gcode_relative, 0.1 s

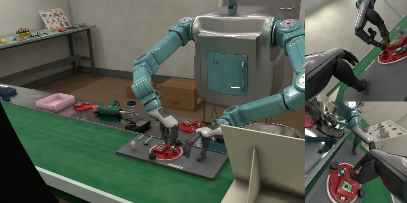R 576 -8 58, -1 -1 -100, 6 100 -1, 1, tips 15 34 123, 16 56 125, 6 45 63. L 592 106 45, 60 -14 -79, -77 17 -62, 59, tips 16 -10 121, 24 -84 125, 7 -84 126. Base. Camera 1399 627 624, -71 -61 -36, -63 77 -6

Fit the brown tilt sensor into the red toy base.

T1 G91 G1 X1.6 Y6.5 Z-2.7 A0.0 B-0.1 C3.2 S0.0
T2 G91 G1 X0.0 Y0.0 Z0.0 A0.0 B0.0 C0.0 S72.4
